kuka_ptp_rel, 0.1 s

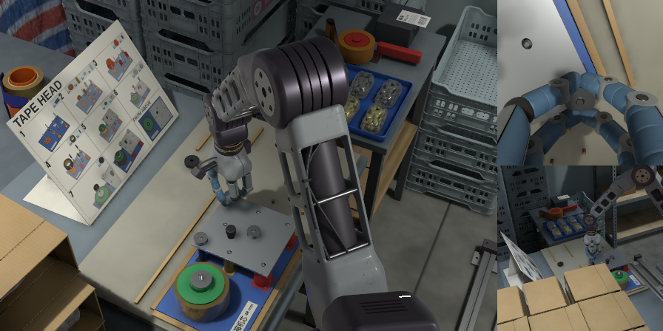R joints 39 28 112 0 39 -16, 703 -322 105, 0 -1 -100, 92 -39 1, 0, tips 20 -5 147, 18 7 147, -18 5 146, -18 -4 146. Torso joints 334. Base. Camera 232 489 1169, 32 -61 -72, -89 -46 0

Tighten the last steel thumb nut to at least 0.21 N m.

PTP_REL {A1 0.10, A2 0.10, A3 -0.18, A4 0.22, A5 0.26, A6 11.02}
